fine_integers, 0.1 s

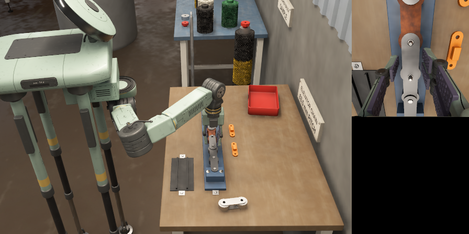R 580 -146 59, 0 0 -100, 99 -15 0, 39. Base. Camera 336 -1332 1069, 7 80 -59, 99 -12 -5
58023,-14622,5940,-23770,-20519,23,3913,0,0,0

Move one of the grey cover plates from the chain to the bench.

58028,-14619,5939,-23767,-20517,21,15,-24,-22,-1
